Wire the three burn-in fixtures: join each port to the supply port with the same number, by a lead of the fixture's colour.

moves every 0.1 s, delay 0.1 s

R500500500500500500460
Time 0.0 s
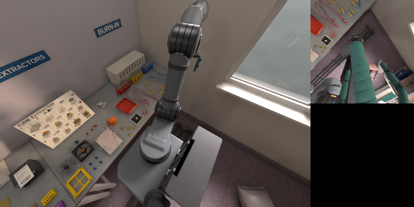C556 R544615394500600500557500582128e523545339

R498500500500500500460
R496501499500499500460
R490503498499495501460
R483504497497489502460
R474506496495484502460
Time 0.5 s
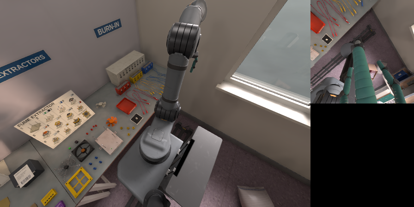C556 R541616394499600499552501585103e522545339

R465509494493480503460
R458510493493479503460
R455511493493480502460
R453511492493481501460
R451512492494481501461
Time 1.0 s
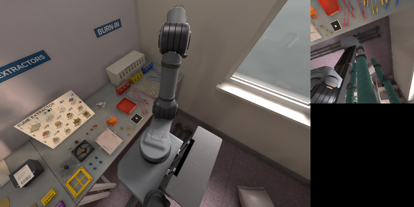C556 R520621390498599486517515597058e516545341

R450512492494482501500
R451511492494483501500
R451512492494482500500
R451512493494482499500
R451511493494482499500
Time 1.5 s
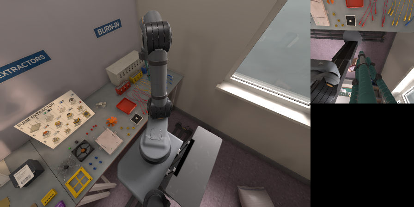C556 R492628385505597474483526595024e502546346

R451511493494481499500
R453511493494480498500
R456511494494479498500
R463509495494481498500
R472507496495484497500
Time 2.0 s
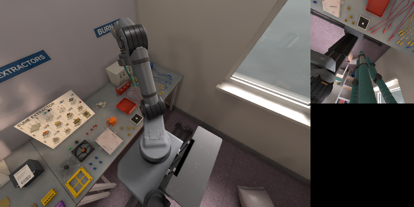C556 R467634381521592468451539578024e481551354

R482504497497489498500
R490502499
R497501500
hold
R500500500
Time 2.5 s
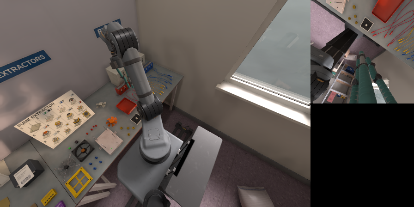C556 R460636380528590467442543569024e471555356

hold
hold
B500498500
B500492500
B500484500
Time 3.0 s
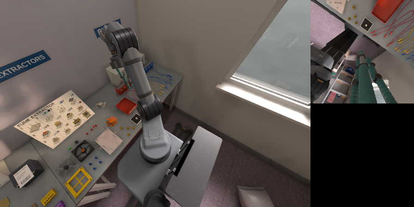C556 R460635380527591467442543570024e471555356

B500476500
B500469500
B500462500
B500456500
B500449500
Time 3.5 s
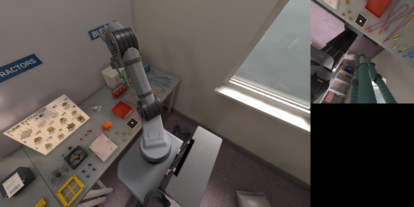C556 R460635380527591468442542570024e470555354

B500444500
B500440499
B500437499
B500434500
R500500500500499500500 B500431500
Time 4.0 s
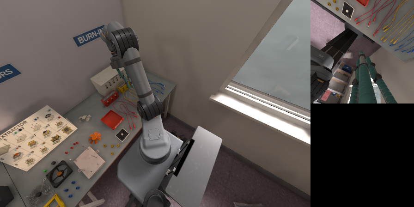C556 R460635380527591467442543570024e469555353

B500430500
B500431500
B500431500
B500433500
B500436500
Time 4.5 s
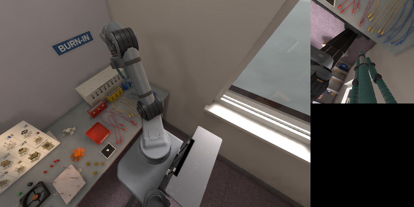C556 R460635380527591468442543569024e469555353

B500438499
B500442499
B500447500
B500452500
B500459500
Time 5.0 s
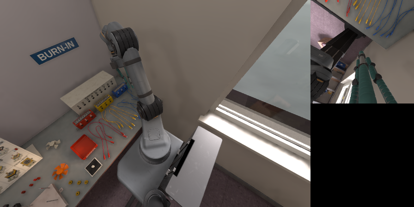C556 R460636380527590467442543569024e470555353

B500466500
B500473500
B500480500
B500487500
hold
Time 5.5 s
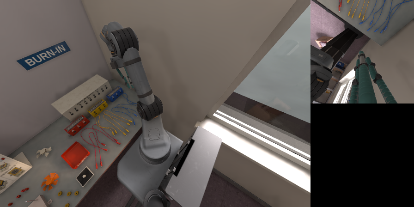C556 R459636380527590467442543569024e471555355

hold
hold
hold
hold
hold
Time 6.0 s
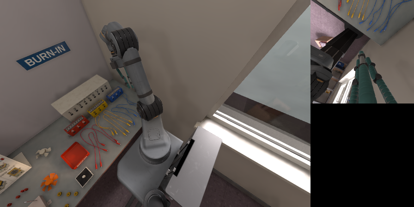C556 R460635380528591468442542569024e471555356

hold
hold
hold
R500503500
R500508500e500508500
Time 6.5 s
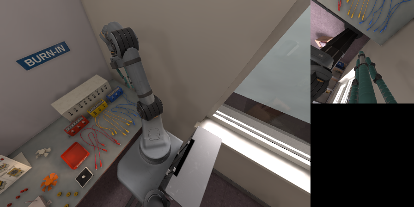C556 R460636380527591468442542569024e471555356

R500514500e500515500
R500518500e500519500
R500522500e500520500
R500526500e500521501
R500523500e500520501
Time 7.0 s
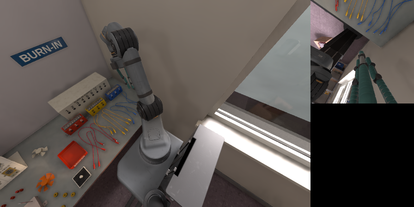C556 R460637380528590468442543569024e471554356

R500519500e500519499
R500518500e500519499
R500519499e500520500
R500520500e500520500
R500519500e500520500
